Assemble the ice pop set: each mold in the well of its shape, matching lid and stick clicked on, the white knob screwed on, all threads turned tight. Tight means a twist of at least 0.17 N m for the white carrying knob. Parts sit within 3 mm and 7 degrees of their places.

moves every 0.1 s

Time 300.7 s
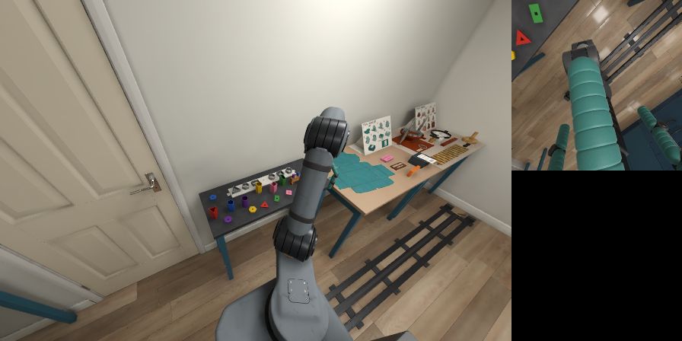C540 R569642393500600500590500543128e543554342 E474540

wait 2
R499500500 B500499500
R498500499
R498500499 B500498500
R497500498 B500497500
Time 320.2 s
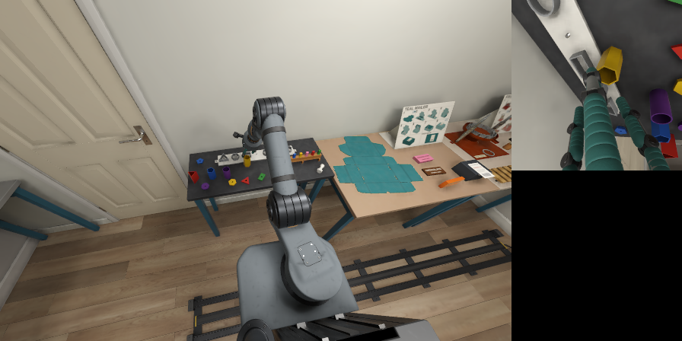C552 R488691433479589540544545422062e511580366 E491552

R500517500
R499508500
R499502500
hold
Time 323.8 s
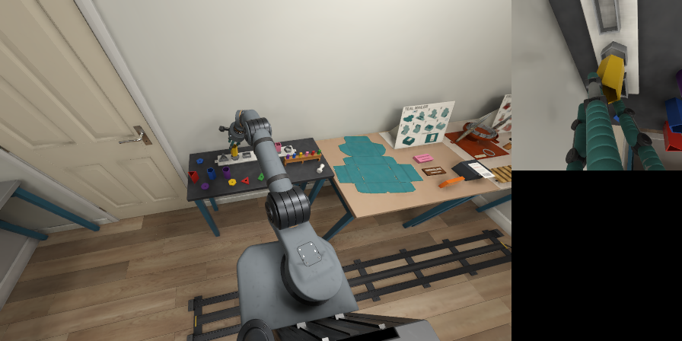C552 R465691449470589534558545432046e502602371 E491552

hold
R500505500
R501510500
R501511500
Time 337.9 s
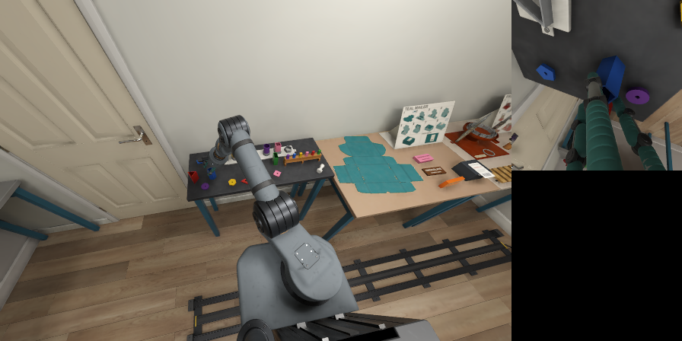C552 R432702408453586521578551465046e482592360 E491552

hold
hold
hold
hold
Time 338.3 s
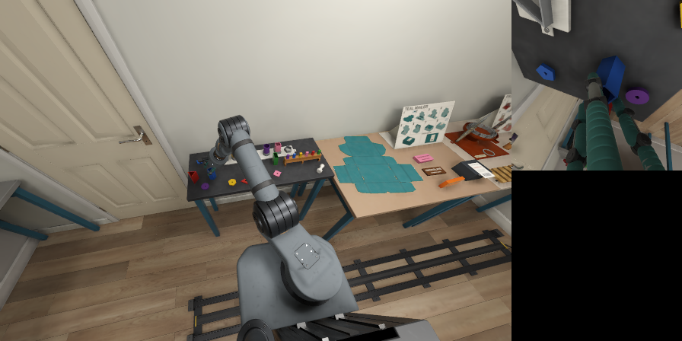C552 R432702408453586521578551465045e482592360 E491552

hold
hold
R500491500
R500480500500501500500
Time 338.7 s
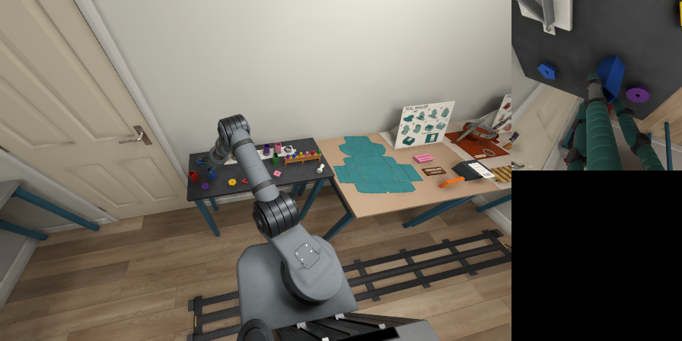C552 R432700408453586521578551465043e483591359 E491552

R501467500500502500500
R503459501500502500500
R509453504500503500500
R518453508499505500500
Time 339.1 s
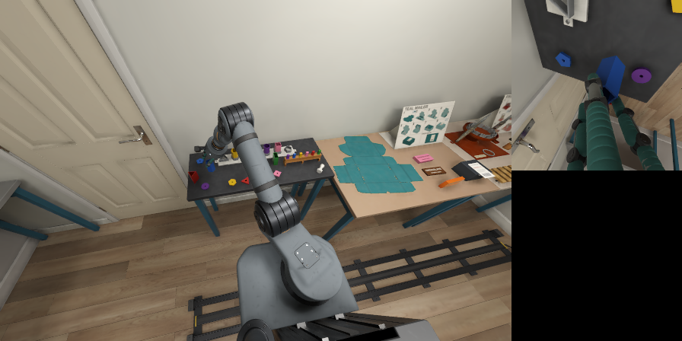C552 R435682409454586524577552462043e486578355 E491552

R531469514499507500500
R545486521499510500500
R551497525500511500500
R552499526500511500500
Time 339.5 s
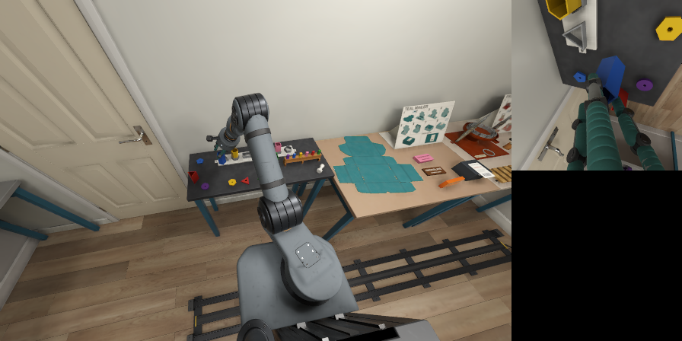C552 R453675418458586530570551451043e496571355 E491552

R552500524500510500500
R552500524500510500500
R551500524500511500500
R551500524500511500500
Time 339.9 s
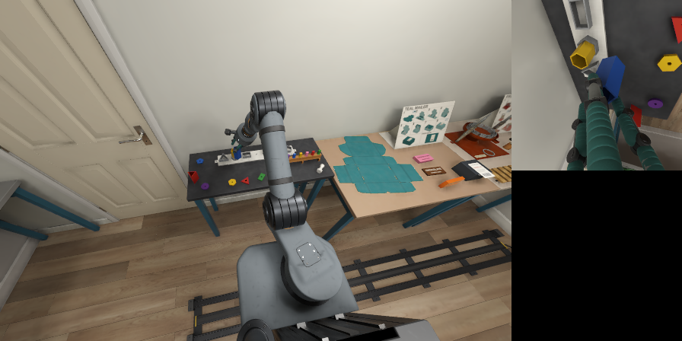C552 R476675428463586536561552440043e509571359 E491552

R551500524500511499500
R551500524500511499500
R551500523500511500500
R551500524501511500500
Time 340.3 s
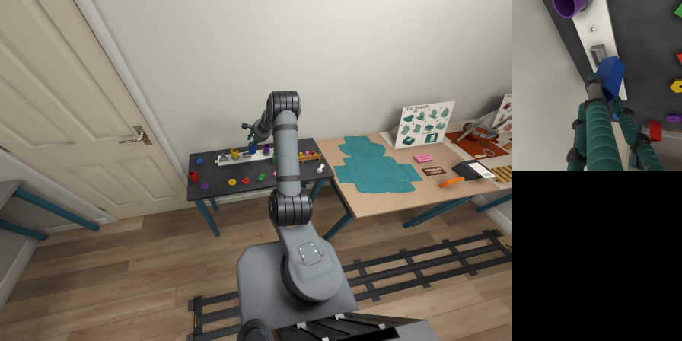C552 R498675438469586541551551431043e520573363 E491552

R552499524501510500500
R550499523500510500500
R551499524500511500500
R551500524501511499500
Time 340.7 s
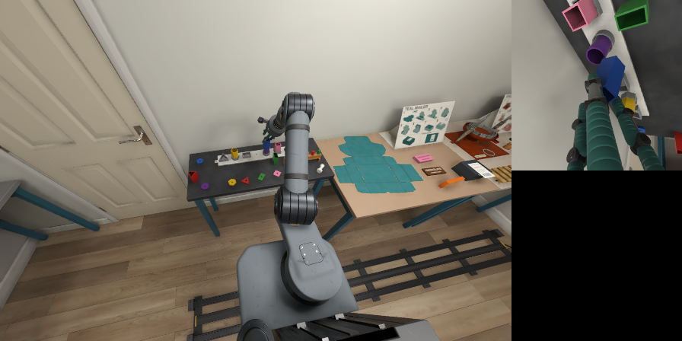C552 R521675448476586545539551424043e532577367 E491552

R551500524501511499500
R551500524500511500500
R552499524500511500500
R551501524501511500500
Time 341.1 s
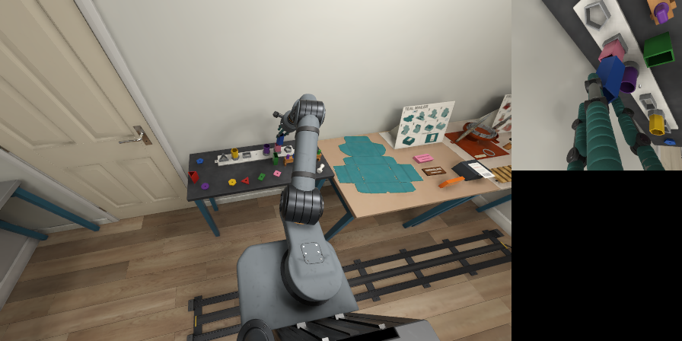C552 R543675459484586548527551418043e543584371 E491552

R546508522501510500500
R540516519501508500500
R526524513501506499500
R513529507501504499500
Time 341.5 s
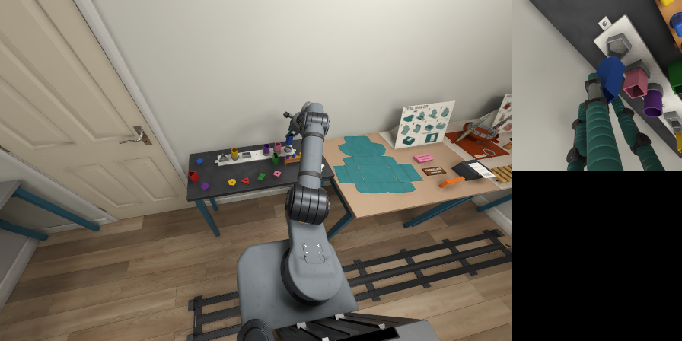C552 R558684465490586550517551416043e552597374 E491552

R503525503
R500518501501501500500
R500509500
R500503500
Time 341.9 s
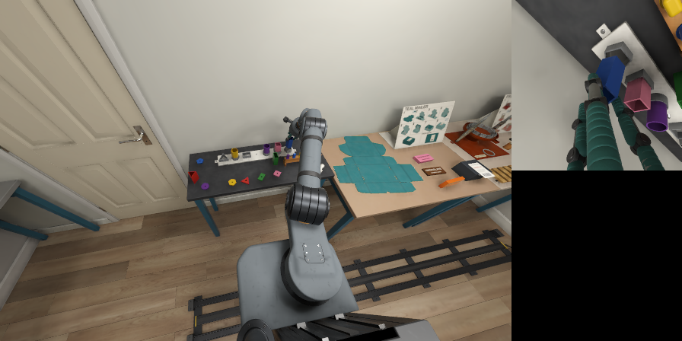C552 R559690466491586551516552416043e553603376 E491552

hold
hold
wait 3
R500503499
R500506498
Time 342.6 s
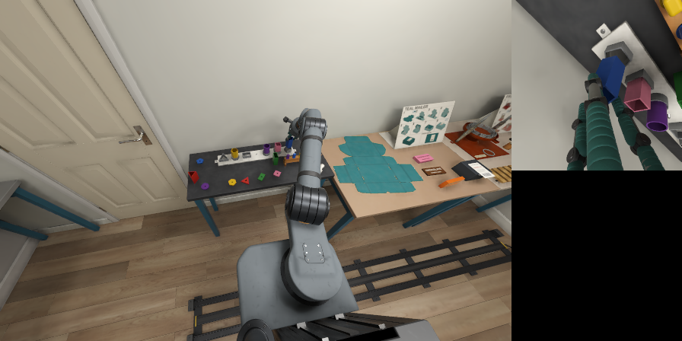C552 R559691466491586551516551416043e553604376 E491552

R500508498
R500508498
R500508499
R500508500
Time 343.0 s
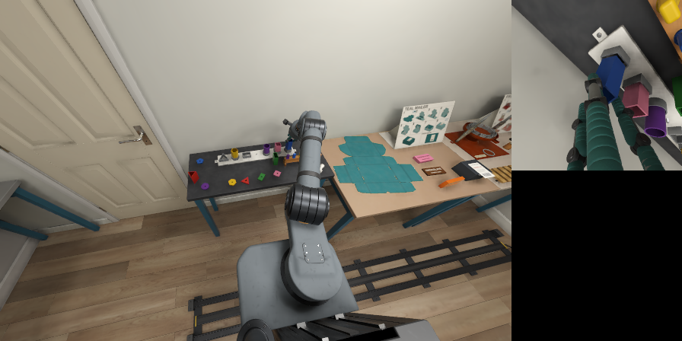C552 R559694465490586551516551416043e553605376 E491552

R500509500
R500511500
R500511500
R500510500
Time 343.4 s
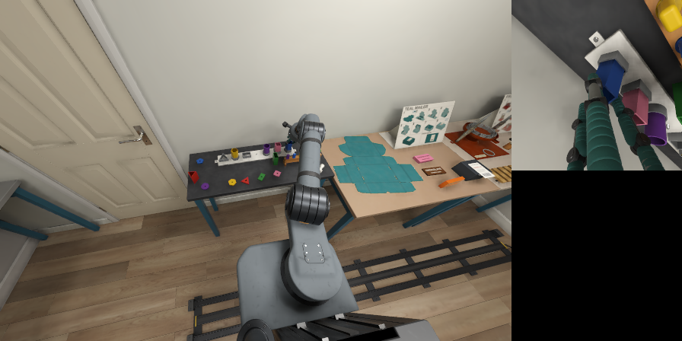C552 R559699465490586550516551416043e553609376 E491552

R500506500
hold
R499503499499501500500
hold
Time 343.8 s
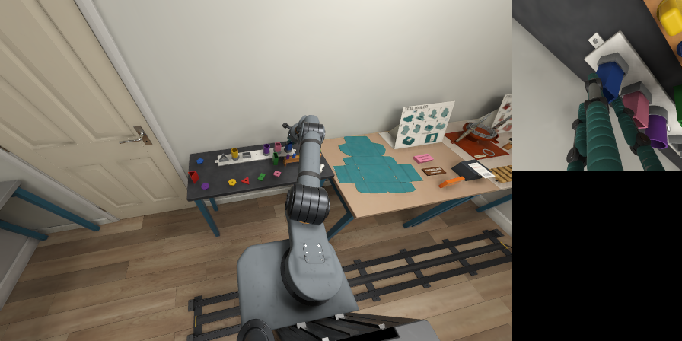C552 R559699465491586551516552416043e553610377 E491552

hold
hold
R500503499499500500510
hold
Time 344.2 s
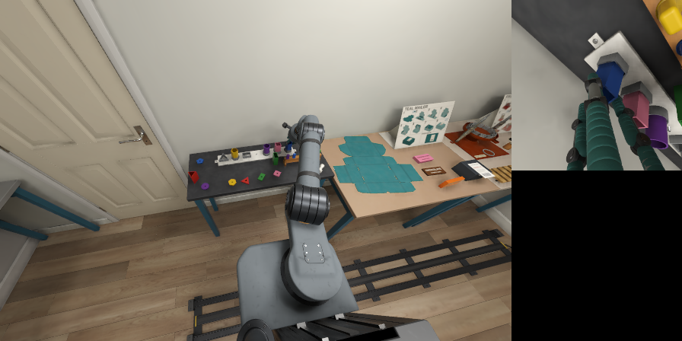C552 R559700465491586551516551416046e553610377 E491552

hold
hold
hold
hold
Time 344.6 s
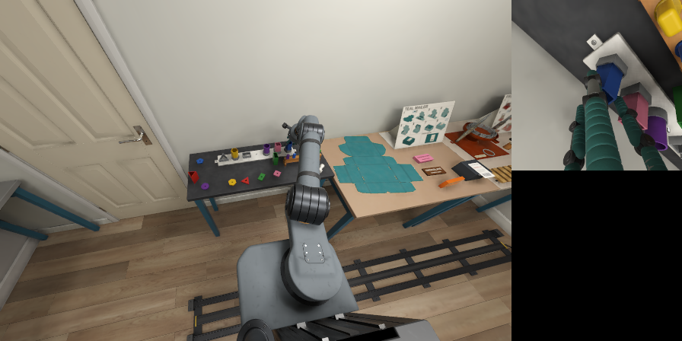C552 R559700465491586550516551415053e553610376 E491552

R500491501
R499480501500499500526
R498469499500496500500
R497461496500492500500
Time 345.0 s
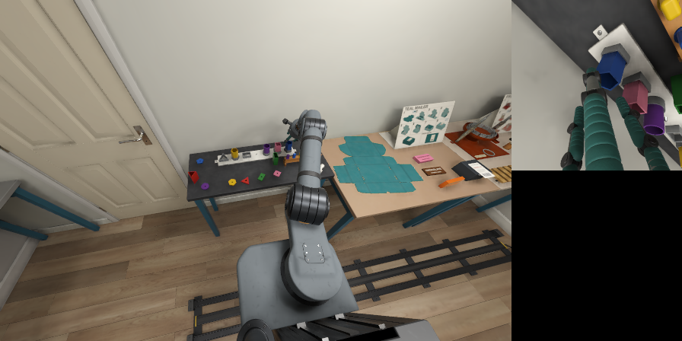C552 R558690465489586550519551416065e553604376 E491552

R493460491500487500500
R487465485500483500500
R483479481499481500500
R481492479499480501500
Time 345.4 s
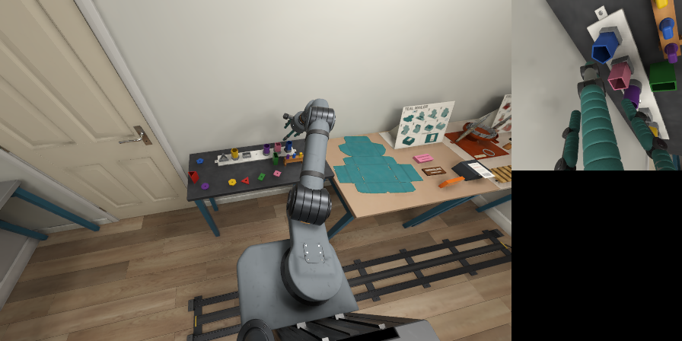C552 R552678458478586546539551424079e555591373 E491552

R481500479499481501500
R481500479500481501500
R481500478500481500500
R481500478499481500500
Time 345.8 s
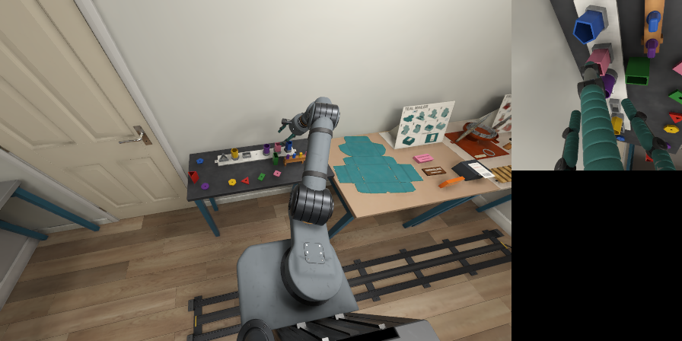C552 R544678449466586538559551438079e556587371 E491552

R480501478499480501500
R482504479499481501500
R484514480499482500500
R485525482499483500500
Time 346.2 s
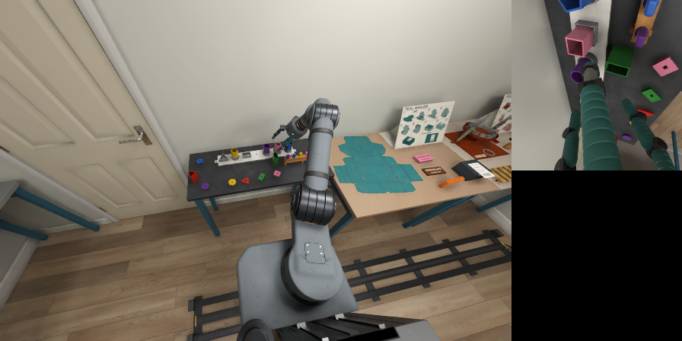C552 R537680441457586527573551454079e556587371 E491552

R490531489500486501500
R495532494500490501500
R499526497500494500500
R499518498500496500500
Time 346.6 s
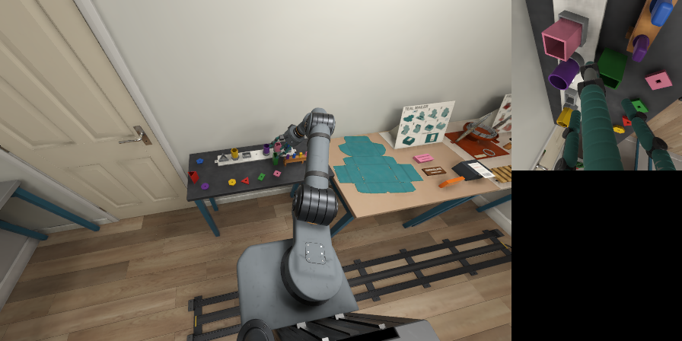C552 R534694438453586519579551467079e557598374 E491552

R500509500500498500500
hold
R500500500500500500500
hold
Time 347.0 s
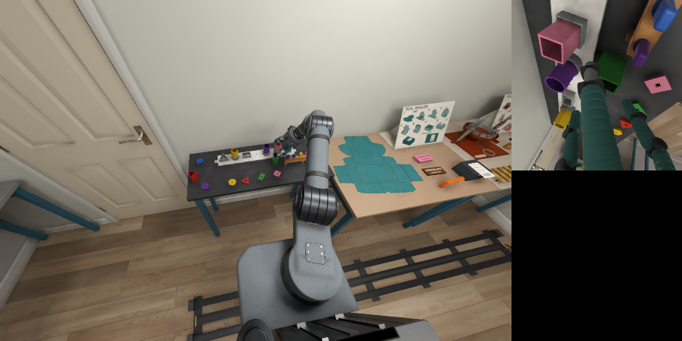C552 R534696438452586519580551468079e558601375 E491552

R499500500
R497504501
R495508503
R493510504
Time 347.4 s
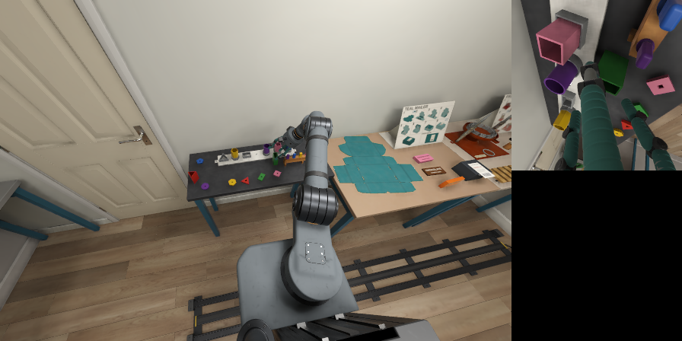C552 R533698438452586519580551468079e557603376 E491552

R493511503
R494509502
R495507502501500500474
R497505502
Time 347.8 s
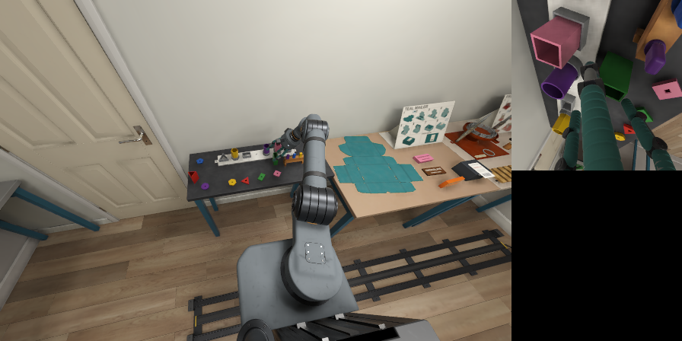C552 R530701439452586519580551468077e555606376 E491552

R499504501
R500502500
hold
hold
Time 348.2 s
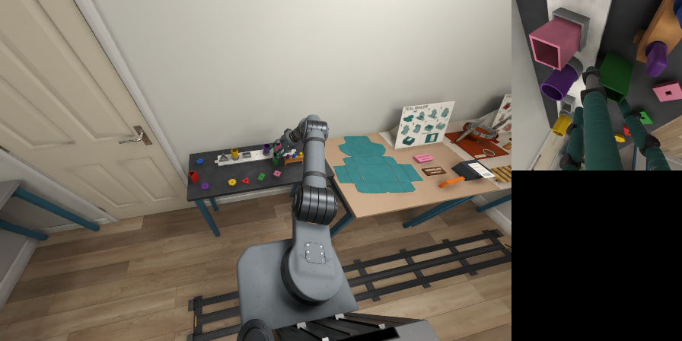C552 R530702439452586519580551468064e555607376 E491552

hold
hold
hold
hold
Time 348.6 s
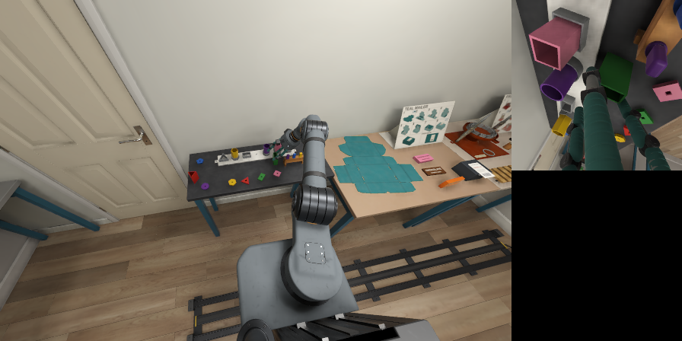C552 R530702439452586519580551468063e555607376 E491552

R499492500500502500500
R497484501500504500500
R493481503500508500500
R488483505499513500500
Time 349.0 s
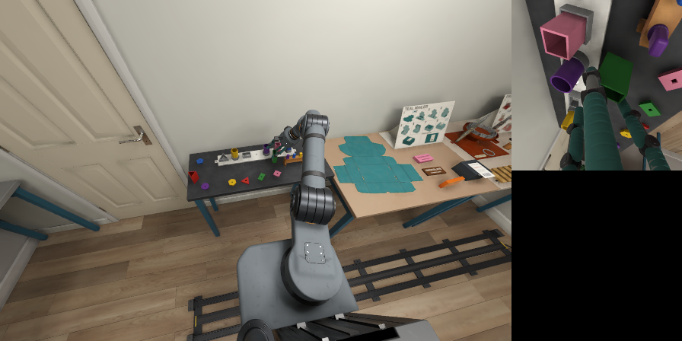C552 R528696440454586524576552461063e553600376 E491552

R484486506499516500500
R481490506500517500500
R481493506500518499500
R481494506500518499500
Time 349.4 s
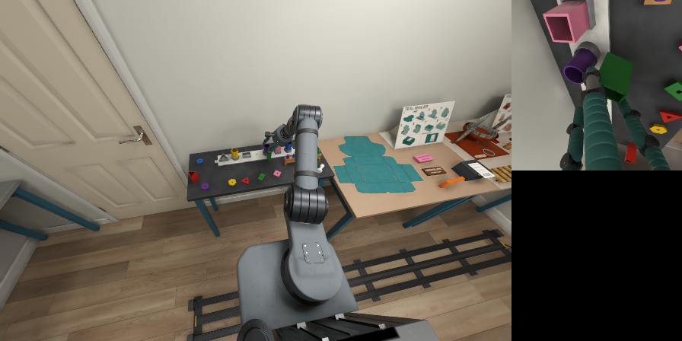C552 R520692443462586535563551442063e544590374 E491552

R481495507500518500500
R481496507500519500500
R481497506500519499500
R481497505500518499500
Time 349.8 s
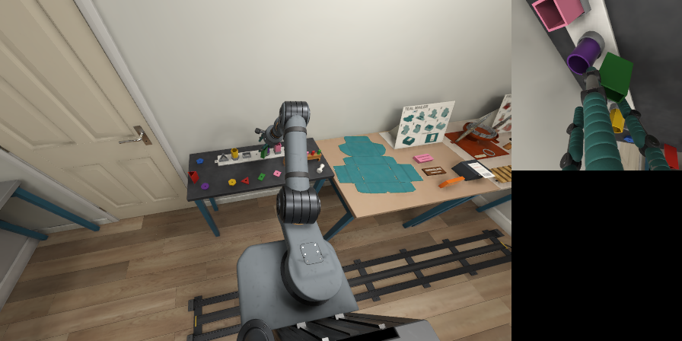C552 R512690446473586544545551427063e532586372 E491552

R481497506500518500500
R482498506500518500500
R483498505500517499500
R484497505500515500500
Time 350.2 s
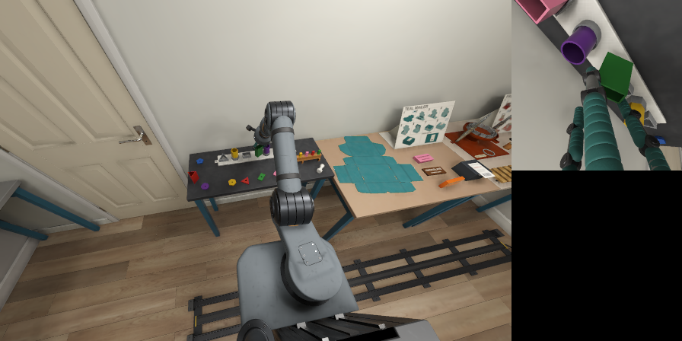C552 R505689448484586548528551418063e519584370 E491552

R483497505500515500500
R483499505500516500500
R483499505501518500500
R484499505501519499500
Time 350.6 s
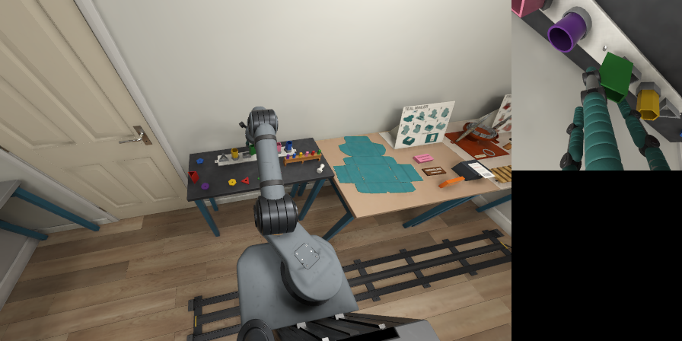C552 R497688451496586551505551414063e506589366 E491552

R484499505500519499500
R485499505500519499500
R485501505500518499500
R487502504501515499500
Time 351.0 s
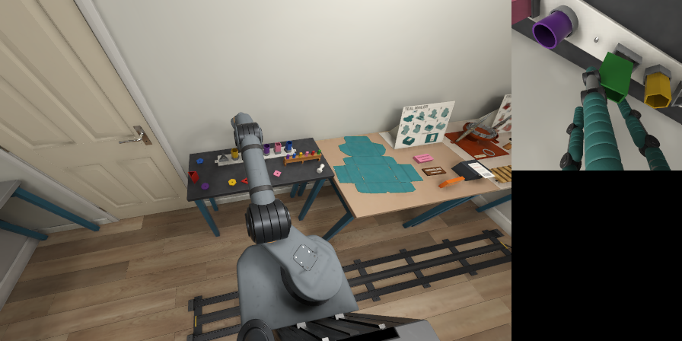C552 R490688453511586550483551416063e494600363 E491552

R489503503501512500500
R492505502500509500500
R496506501500505500500
hold
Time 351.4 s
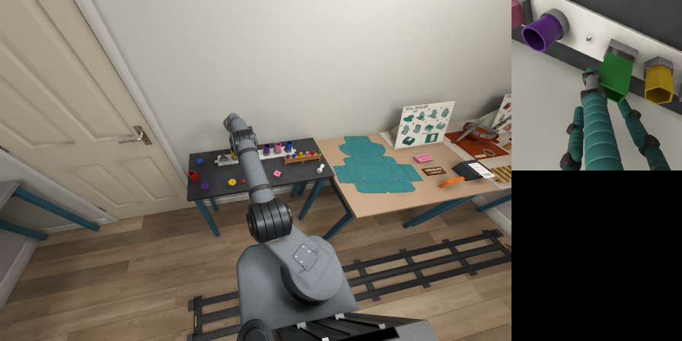C552 R487690454517586549474552418063e489608363 E491552

R499501500
hold
hold
hold
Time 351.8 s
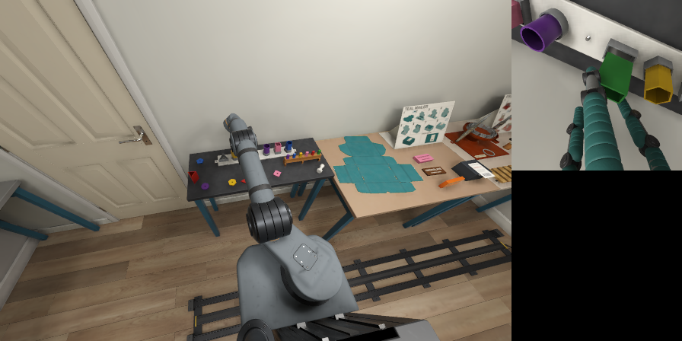C552 R487690454517586549474552418063e489608363 E491552

hold
R500505500
R500510501
R500511501
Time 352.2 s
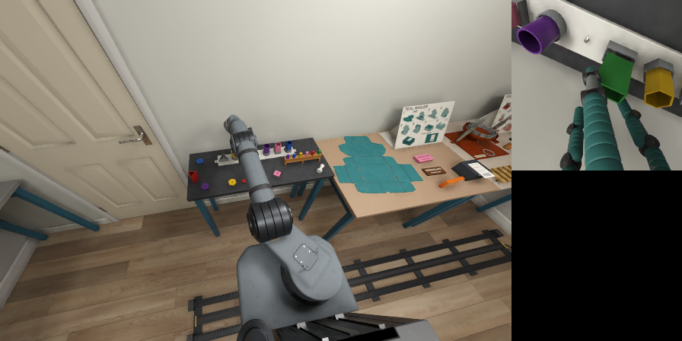C552 R487693454517586549474552418063e489610364 E491552

R500509501
R501509500
R501511500
R500513500
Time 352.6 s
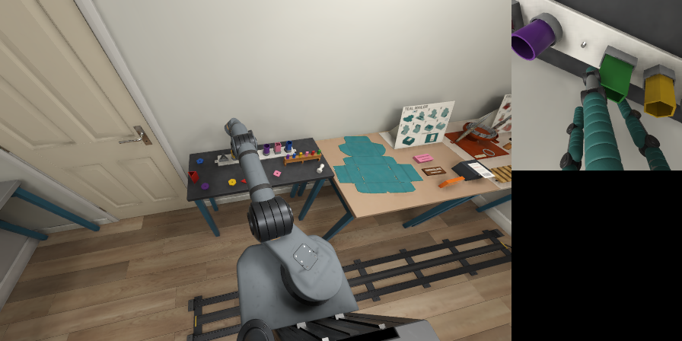C552 R487698454517586549474552418063e489613364 E491552

R500511500
hold
R500502500
hold
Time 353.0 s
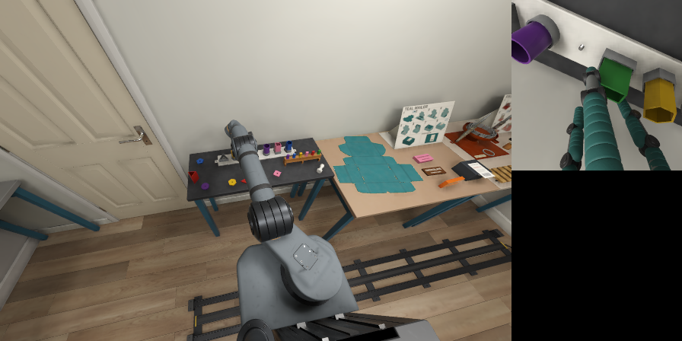C552 R487699454517586549474552419063e489615365 E491552

hold
hold
R500500500
hold
hold
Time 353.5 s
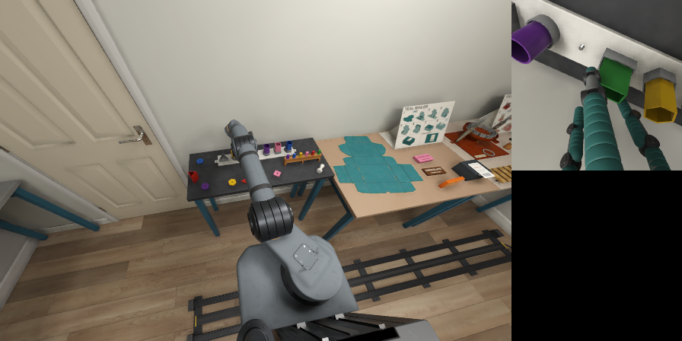C552 R487699454517586549474552418063e489615364 E491552

hold
R500500500500500500510
hold
hold
hold
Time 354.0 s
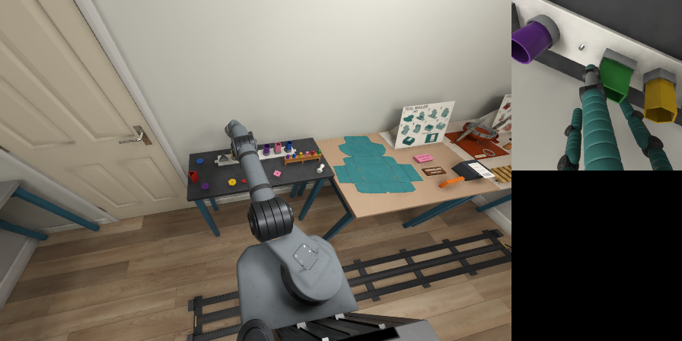C552 R487699454517586549474552418073e489615364 E491552

hold
hold
R500492500
R499482500500499500492
